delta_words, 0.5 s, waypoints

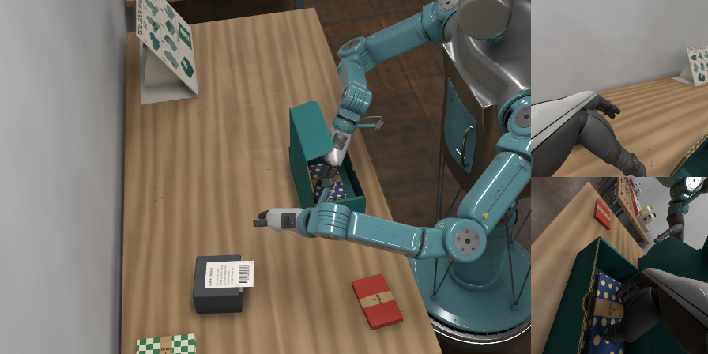R 83 1271 1266, -25 96 10, -39 -1 -92, 57, tips 15 10 125, 21 83 125, 4 83 125. L -39 1177 1037, 0 76 65, 100 1 0, 94, tips 15 8 124, 21 -101 126, 4 -101 125. Base. Camera 2119, -5 71 71, 100 7 0

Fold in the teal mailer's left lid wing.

R down 10 tipaway 1 ccw 1 tipleft 1 close 1t501500500i501500500m500500500 L right 33 down 4 away 54 tipaway 4 ccw 4t500499500i500500500m500500500 B500500500
